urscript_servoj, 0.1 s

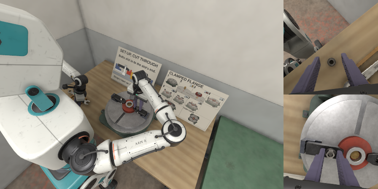R joints 96 39 -88 106 96 -95 -120, 437 -154 170, 0 0 -100, -12 99 0, 29. L joints 94 51 -115 135 -84 86 56, 209 236 51, -36 18 -91, 44 90 1, 54. Torso joints 370. Base. Camera 59 -430 862, 53 36 -77, 61 -79 6
servoj([1.6748, 0.6812, -1.5291, 1.8423, 1.6790, -1.6524, -2.0956]) # right
rq_move(197) # right
servoj([1.6446, 0.8925, -2.0121, 2.3529, -1.4625, 1.5013, 0.9705]) # left
rq_move(148) # left
set_torso([0.370])
set_base([0.000, 0.000, 0.0000])

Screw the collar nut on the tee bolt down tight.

servoj([1.6656, 0.6802, -1.5163, 1.8429, 1.6736, -1.6615, -2.5647]) # right
rq_move(255) # right
servoj([1.6452, 0.8927, -2.0118, 2.3535, -1.4617, 1.5017, 0.9706]) # left
set_base([0.000, 0.000, -0.0001])
